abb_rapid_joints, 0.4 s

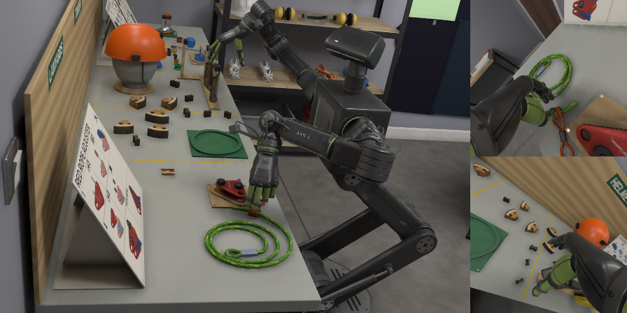R joints 123 67 -74 113 -89 104 -130, 395 -304 1080, 0 1 -100, 100 -9 0, 96, tips 15 -12 123, 21 106 124, 4 106 125, -13 107 122, -28 104 102. L joints 126 67 -117 118 72 -107 117, 417 393 900, 2 -2 -100, -28 -96 1, 17, tips 16 -32 123, 24 -64 125, 6 -64 125, -10 -40 66, -22 -39 59. Torso joints 260. Base. Camera 782 1623 1659, -21 -87 -44, -98 18 12
T_ROB_R: MoveAbsJ [122.7,67.2,-73.9,113.3,-88.8,103.8,-129.7], vmax, fine, tool0;
T_ROB_R: g_MoveTo 96.0;
T_ROB_R: Set_thumb [15.0,-12.0,123.1];
T_ROB_R: Set_index [21.1,105.7,124.2];
T_ROB_R: Set_middle [4.0,106.3,125.3];
T_ROB_R: Set_ring [-12.5,106.7,121.6];
T_ROB_R: Set_little [-28.1,104.4,102.2];
T_ROB_L: MoveAbsJ [126.0,67.4,-116.8,118.5,72.2,-106.6,117.1], vmax, fine, tool0;
T_ROB_L: g_MoveTo 16.7;
T_ROB_L: Set_thumb [15.5,-32.5,123.2];
T_ROB_L: Set_index [23.6,-63.9,124.8];
T_ROB_L: Set_middle [6.2,-64.3,124.5];
T_ROB_L: Set_ring [-9.7,-40.3,65.6];
T_ROB_L: Set_little [-21.7,-39.1,59.2];
Set_torso [260.1];
Set_base [0.0,0.0,0.0];

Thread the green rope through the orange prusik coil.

T_ROB_R: Set_thumb [14.9,-12.0,123.1];
T_ROB_L: MoveAbsJ [123.1,60.6,-116.2,111.4,75.3,-107.8,120.7], vmax, fine, tool0;
T_ROB_L: g_MoveTo 2.2;
T_ROB_L: Set_thumb [15.9,-36.7,122.3];
T_ROB_L: Set_index [23.0,-61.1,124.5];
T_ROB_L: Set_middle [6.2,-61.2,123.9];
T_ROB_L: Set_ring [-10.0,-40.3,62.6];
T_ROB_L: Set_little [-20.6,-39.1,56.0];
Set_base [0.1,0.0,0.0];
